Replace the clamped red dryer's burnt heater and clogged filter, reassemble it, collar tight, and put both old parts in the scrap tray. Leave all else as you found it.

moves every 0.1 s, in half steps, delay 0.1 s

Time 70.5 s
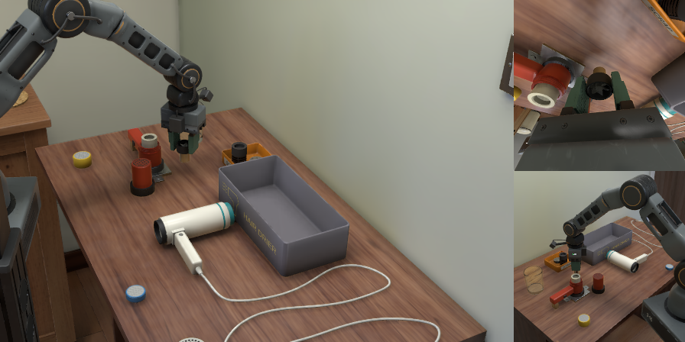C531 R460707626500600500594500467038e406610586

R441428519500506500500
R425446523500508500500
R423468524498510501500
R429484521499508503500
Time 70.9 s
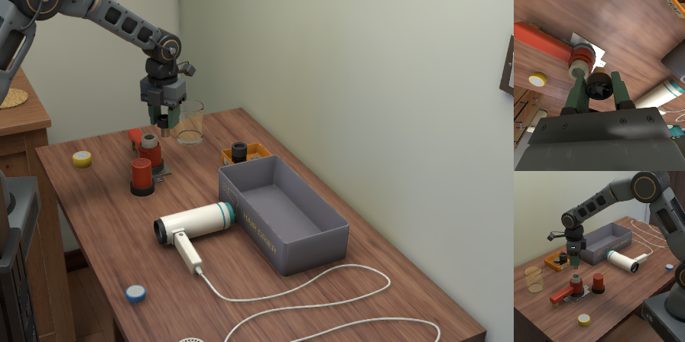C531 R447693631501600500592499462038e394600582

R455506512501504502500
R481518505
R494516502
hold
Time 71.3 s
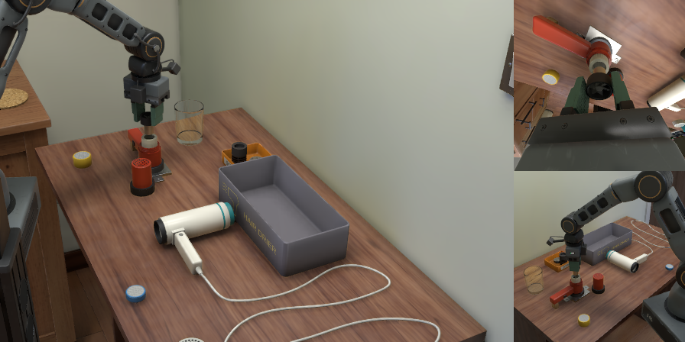C531 R439694633500600500591500459038e389598582

R500500500
hold
hold
R500504500
R500510500
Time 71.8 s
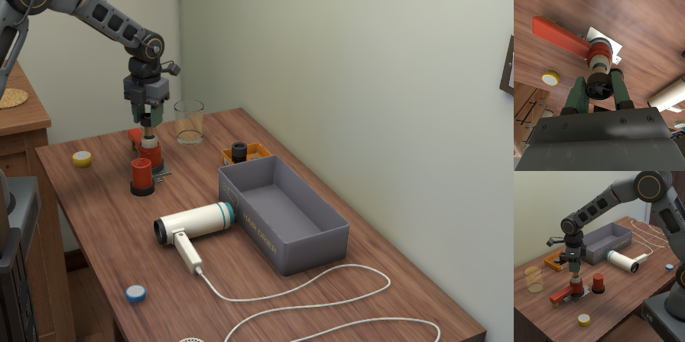C531 R439695633500600500591500459038e390598583

R500516500
R500516500
R500514500
R500512500
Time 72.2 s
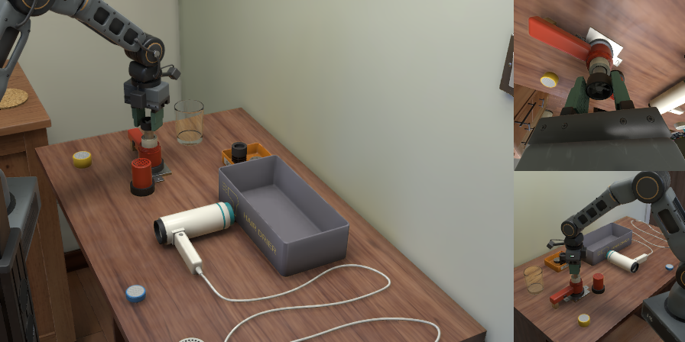C531 R439698633500600500591500459038e391599584

hold
hold
R500502500500502500518
hold
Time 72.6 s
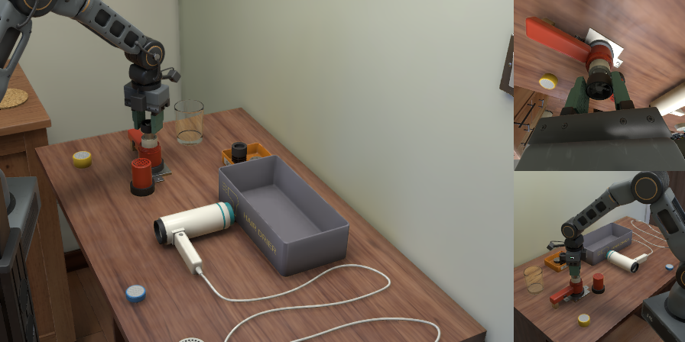C531 R439699633500600500591500459038e391600584

hold
hold
hold
hold
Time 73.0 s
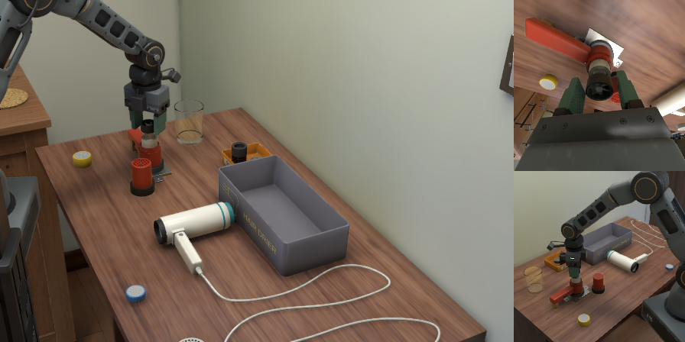C531 R439699633500600500591500458056e391600584

R500496500
R500484500
R501468497
R501450480500506500500
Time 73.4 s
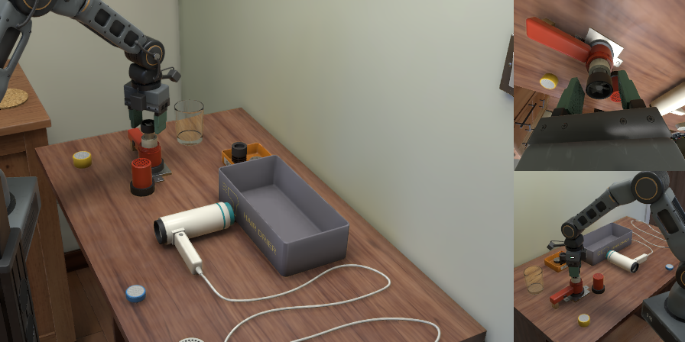C531 R439698633500600500591500458056e391599584

R502440459500514500500
R503462427500526500500
R505496402498534501500
R508516393498538501500
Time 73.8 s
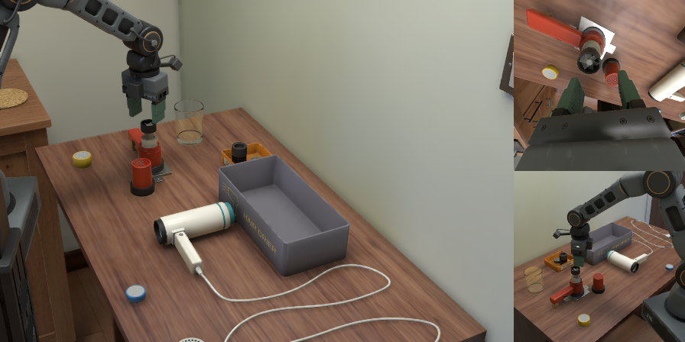C531 R439688624500600501586500449056e386594576

R507520391500538500500
R505520392500538500500
R505520392498540501500
R505520392498538501500
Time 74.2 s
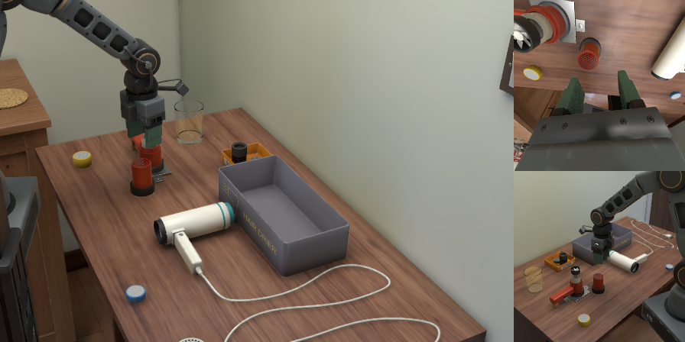C531 R440692601500600501568501427056e383590566

R507520391497538499500
R507520391499538498500
R505520392500538500500
R505520392498538501500
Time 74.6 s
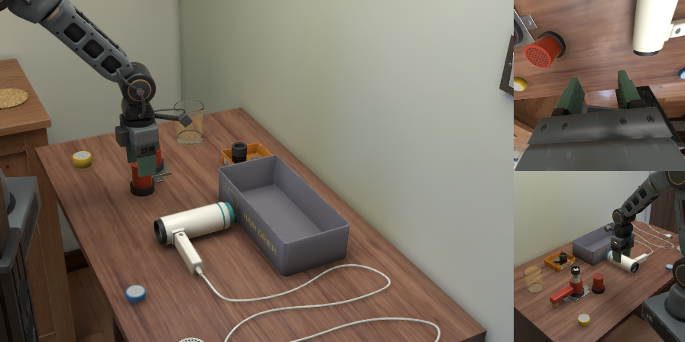C531 R442696577500600501544500410056e382589559

R507520391498538501500
R507520391498538501500
R507520391497540499500
R507522391497538499500
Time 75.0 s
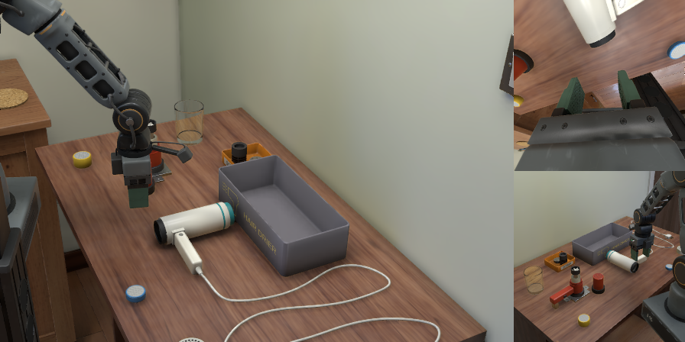C531 R443701554500600501517501401056e385590552

R507522391498538501500
R509522390500538500500
R508522393500538500500
R508536404498534501500
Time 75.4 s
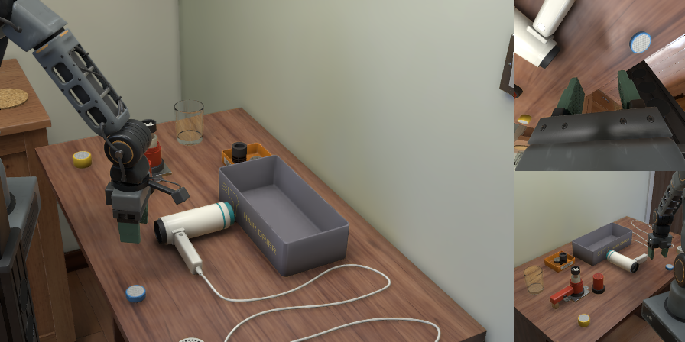C531 R444705530500600501488501401056e390592544

R507550419498528501500
R505554449497518499500
R503548478
R501530496
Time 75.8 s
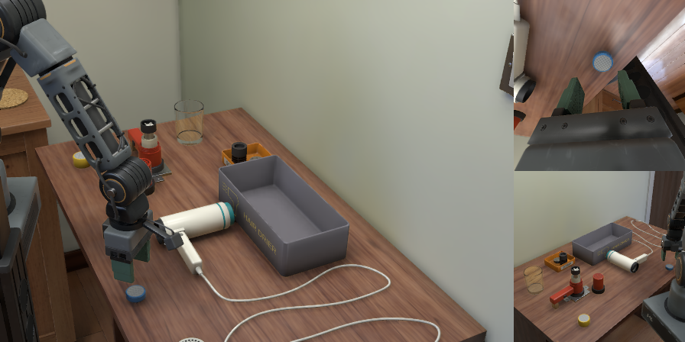C531 R445714513500600501467501405056e398598534

R502512499
hold
R500500500500500500500
hold
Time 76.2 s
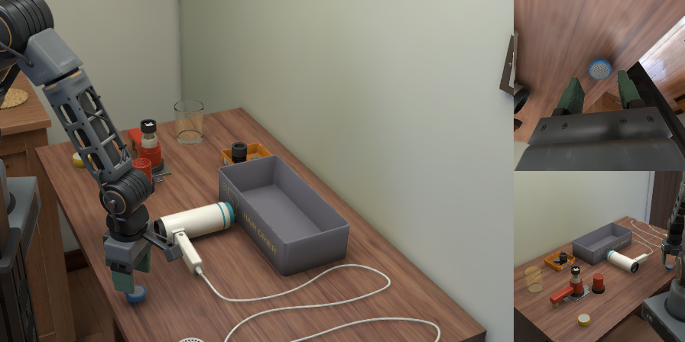C531 R445718512500600500467500406056e401600533

hold
R502508499
R504516499
R505526496
R505532496
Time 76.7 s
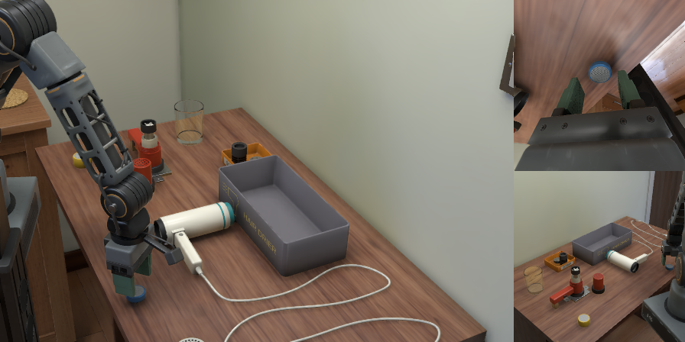C531 R446721512500600500467500406056e402601532

R503528497
R500518500
R500508500
hold
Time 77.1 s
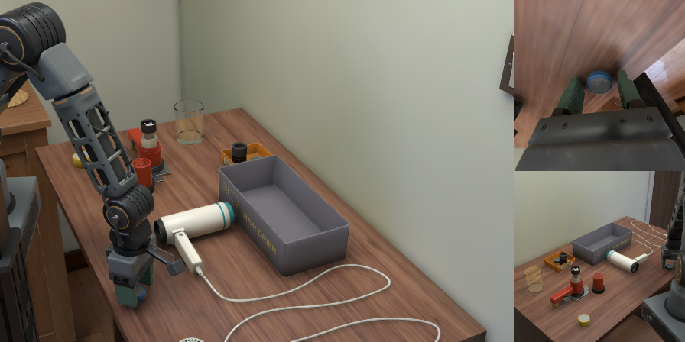C531 R446726512500600500467500406056e406604530

R500500500
R500500500500500500480
hold
R500500500
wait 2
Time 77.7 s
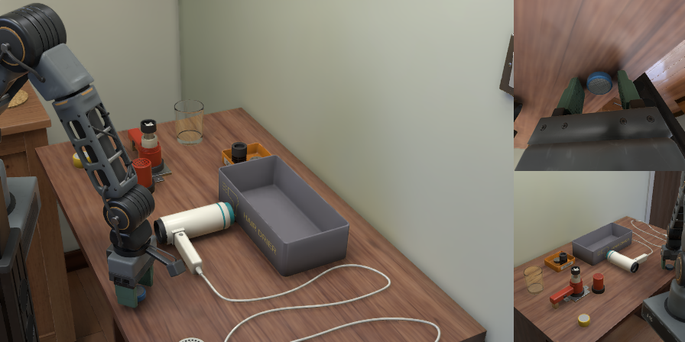C531 R446726512500600500467500406050e406605530

hold
hold
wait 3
R500484500
R500466506500498500500
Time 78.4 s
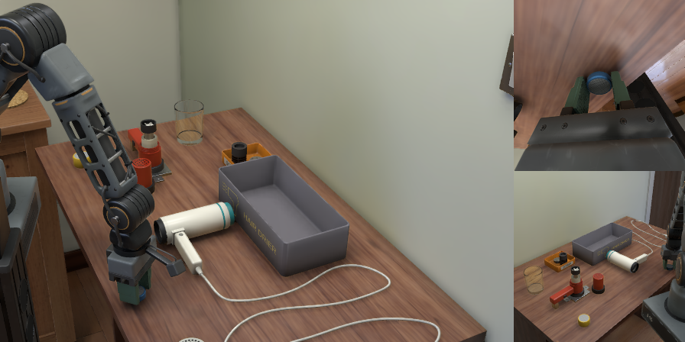C531 R446726512500600500467500406037e406604530

R499446526500492500500
R496434548500484500500
R494442577500474500500
R493458598500466500500
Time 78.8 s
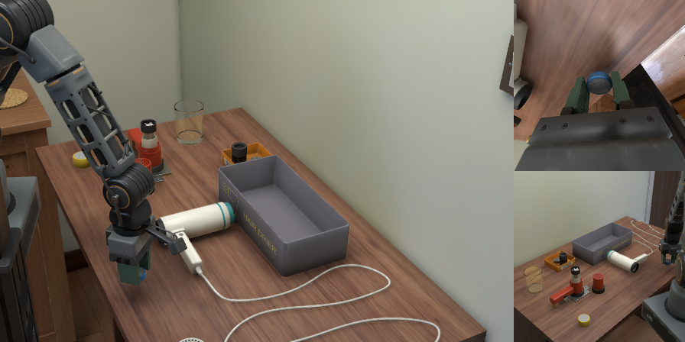C531 R446715517500600500473500404037e399598536

R494468606500462500500
R492470607501460502500
R493470609501460502500
R495470608502462499500
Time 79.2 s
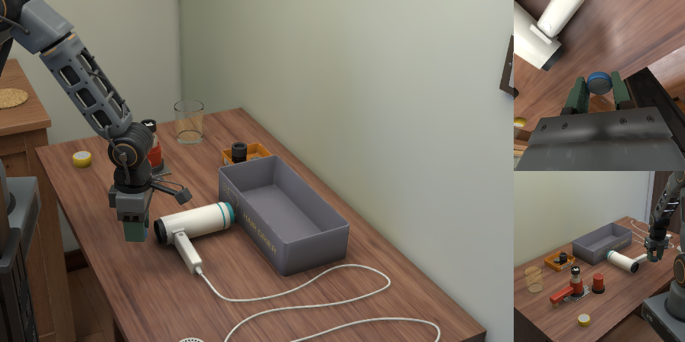C531 R444707539500600499500499400037e391592547

R493472611502462499500
R493472609501462502500
R493470609501462502500
R495470608503462501500
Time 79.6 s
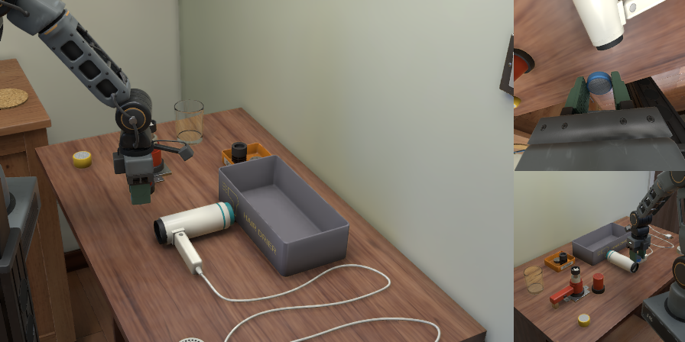C531 R443701563500600499528499404037e385590555

R495470608502462499500
R495472610502460499500
R493472611503460501500
R493470611501462502500
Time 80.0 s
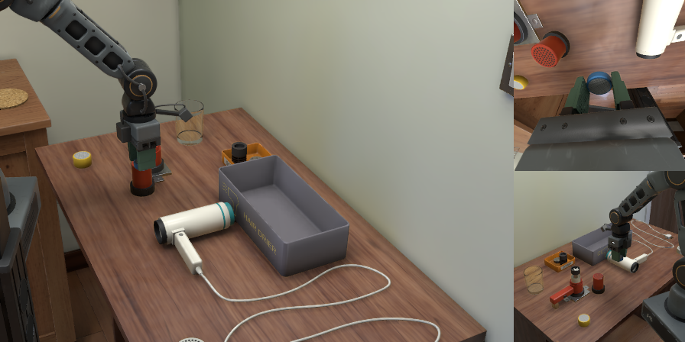C531 R442694586501600499554499416037e382589561

R494470613500462500500
R494472613502462499500
R495472608503462501500
R495474608501462502500
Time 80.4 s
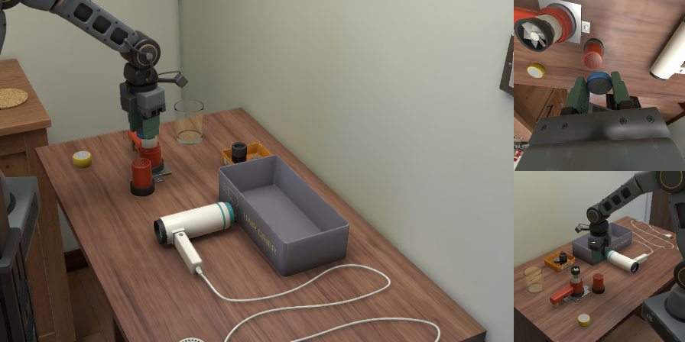C531 R440688610501600499576499435037e383591569

R496498599500466500500
R496522582502470499500
R499534549502482499500
R500534519
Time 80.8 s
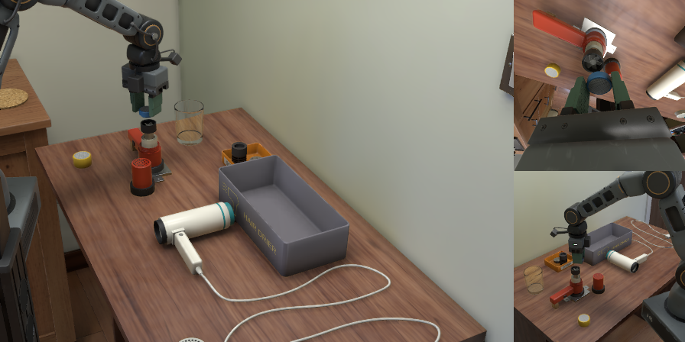C531 R439686631500600499590500456037e387595579

R499522503
hold
hold
hold
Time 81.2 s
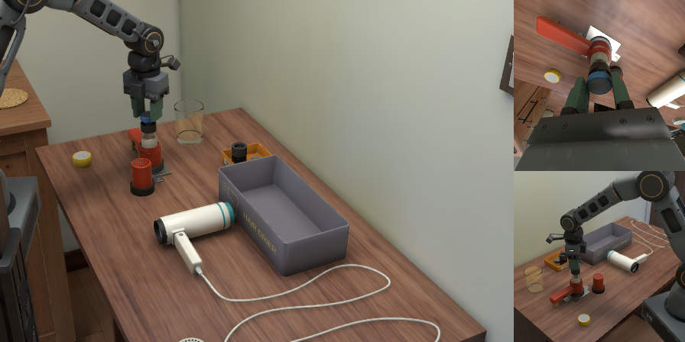C531 R438691633500600500591500458037e388597582

R500508500
R500514500
R500516500
R500514500
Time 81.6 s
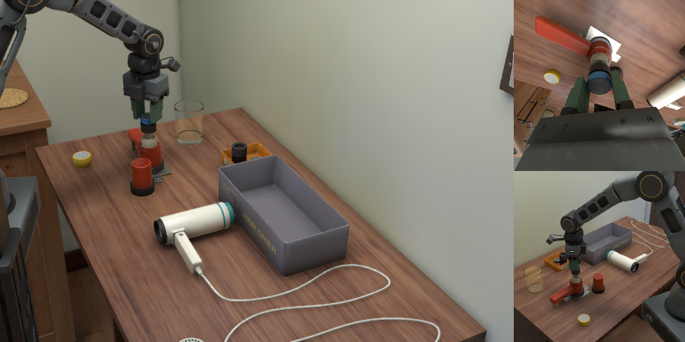C531 R438693633500600500591500458037e389597582

R500508500
hold
hold
R500504500500498500518
hold
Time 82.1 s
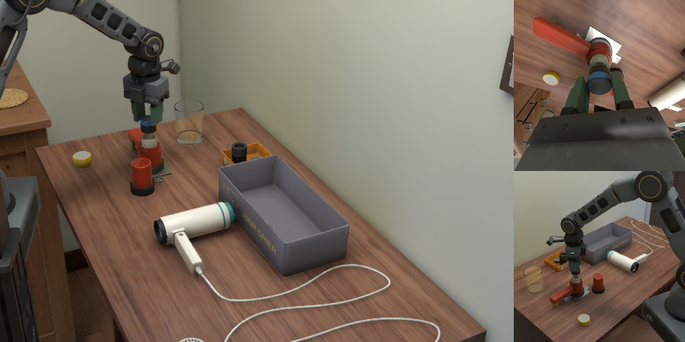C531 R439694633501600500591500458037e389598582

hold
hold
hold
hold
